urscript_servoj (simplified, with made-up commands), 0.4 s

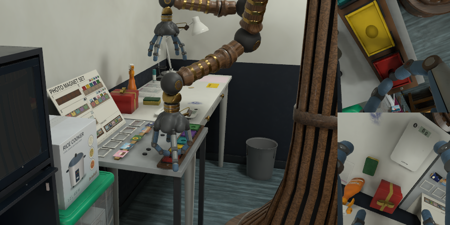R joints 34 52 -73 83 50 -99 -51, 745 -176 302, 0 0 -100, 0 100 0, 195, tips 0 -110 179, 109 0 179, 0 109 179, -109 0 179. L joints -63 37 135 104 -26 -77 -35, 359 401 30, 0 0 -100, -80 -60 0, 13, tips 0 17 163, 137 0 165, 0 -16 163, -137 0 164. Torso joints 597. Base. Camera -343 1548 631, 50 -81 -30, -85 -53 0
right: servoj([0.6002, 0.9144, -1.2746, 1.4429, 0.8726, -1.7206, -0.8847])
right: rq_move(0)
right: set_thumb([0.000, -0.110, 0.179])
right: set_index([0.109, 0.000, 0.179])
right: set_middle([0.000, 0.109, 0.179])
right: set_ring([-0.109, 0.000, 0.179])
left: servoj([-1.1075, 0.6518, 2.3591, 1.8195, -0.4511, -1.3498, -0.6124])
left: rq_move(238)
left: set_thumb([0.000, 0.017, 0.163])
left: set_index([0.137, 0.000, 0.165])
left: set_middle([0.000, -0.016, 0.163])
left: set_ring([-0.137, 0.000, 0.164])
set_torso([0.597])
set_base([0.000, 0.000, 0.0000])

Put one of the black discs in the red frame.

left: servoj([-1.1040, 0.6487, 2.3559, 1.8078, -0.4519, -1.3433, -0.6082])
left: rq_move(242)
left: set_thumb([0.000, 0.016, 0.162])
left: set_index([0.141, 0.000, 0.162])
left: set_middle([0.000, -0.014, 0.161])
left: set_ring([-0.136, 0.000, 0.165])
set_base([0.000, 0.000, -0.0003])
